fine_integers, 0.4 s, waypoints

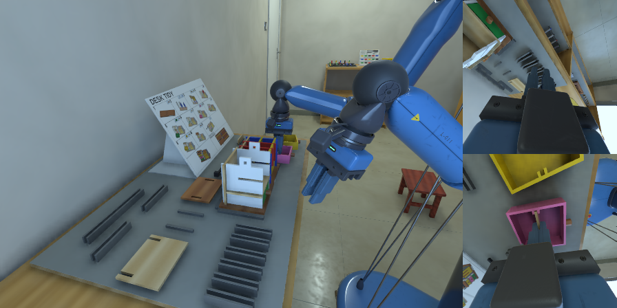R 523 -186 863, 0 0 -100, -100 0 0, 3. L 393 269 979, 35 0 -94, -66 71 -25, 12. Base. Camera 407 724 1267, 29 -86 -42, -95 -30 -4
52334,-18633,86294,-22145,22249,-24,300,39293,26949,97940,-10731,25976,-1978,1203,0,0,0

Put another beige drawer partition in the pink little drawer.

52327,-18631,85964,-22190,22196,-32,0,39293,26950,97942,-10731,25976,-1978,1203,5,-1,0
